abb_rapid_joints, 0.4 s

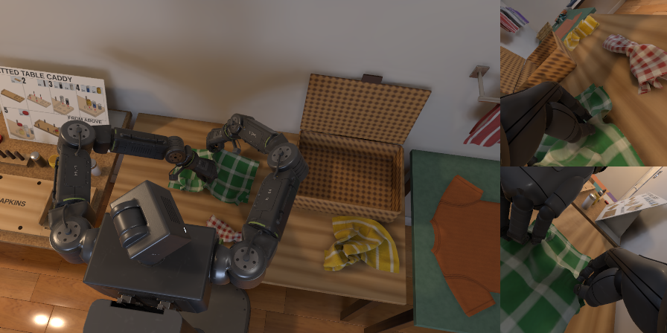R joints 87 18 -122 66 -36 39 107, 561 -25 86, 0 0 -100, 1 100 0, 0, tips 15 38 102, 18 50 104, 4 42 105, -10 43 102, -23 44 92. L joints 86 26 -117 100 98 -27 -27, 433 -19 86, 0 0 -100, 0 100 0, 0, tips 12 -30 105, 17 -43 106, 3 -42 105, -11 -39 102, -23 -39 92. Torso joints 755. Base. Camera -160 -248 1420, 45 6 -89, 14 -99 1
T_ROB_R: MoveAbsJ [87.4,18.1,-121.5,65.6,-36.2,39.2,107.0], vmax, fine, tool0;
T_ROB_R: g_MoveTo 0.0;
T_ROB_R: Set_thumb [15.4,38.3,102.4];
T_ROB_R: Set_index [18.2,50.3,104.1];
T_ROB_R: Set_middle [4.2,41.7,105.1];
T_ROB_R: Set_ring [-10.2,42.7,102.4];
T_ROB_R: Set_little [-23.1,43.9,91.8];
T_ROB_L: MoveAbsJ [86.0,26.0,-116.8,99.6,98.4,-27.5,-26.5], vmax, fine, tool0;
T_ROB_L: g_MoveTo 0.1;
T_ROB_L: Set_thumb [12.2,-30.1,104.8];
T_ROB_L: Set_index [16.8,-43.2,105.7];
T_ROB_L: Set_middle [2.6,-42.4,105.1];
T_ROB_L: Set_ring [-10.8,-39.0,102.0];
T_ROB_L: Set_little [-23.4,-39.3,92.0];
Set_torso [755.2];
Set_base [0.0,0.0,0.0];

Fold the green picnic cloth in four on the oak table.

T_ROB_R: MoveAbsJ [93.5,20.5,-122.1,70.9,-36.2,40.6,110.6], vmax, fine, tool0;
T_ROB_R: Set_thumb [16.0,57.4,92.0];
T_ROB_R: Set_index [17.1,40.7,100.5];
T_ROB_R: Set_middle [4.3,34.7,101.6];
T_ROB_R: Set_ring [-10.2,42.6,102.4];
T_ROB_L: MoveAbsJ [92.0,26.3,-115.9,103.3,100.9,-29.8,-23.5], vmax, fine, tool0;
T_ROB_L: g_MoveTo 0.0;
T_ROB_L: Set_thumb [16.4,-58.6,91.2];
T_ROB_L: Set_index [16.4,-28.1,98.5];
T_ROB_L: Set_middle [3.8,-34.5,101.1];
T_ROB_L: Set_ring [-10.7,-39.4,101.7];
T_ROB_L: Set_little [-23.4,-39.9,91.9];
